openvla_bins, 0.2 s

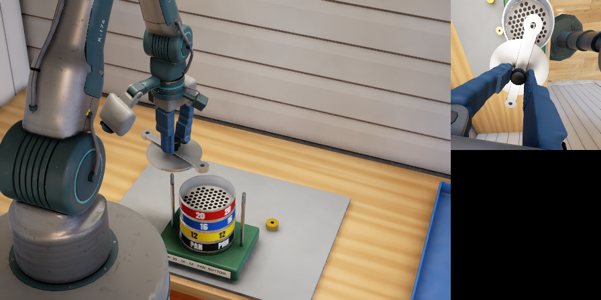R -117 -10 1578, -3 80 60, -67 43 -61, 26. Base. Camera 1203, 2 -80 -60

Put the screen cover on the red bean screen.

160 139 118 129 93 101 0 128 128 128
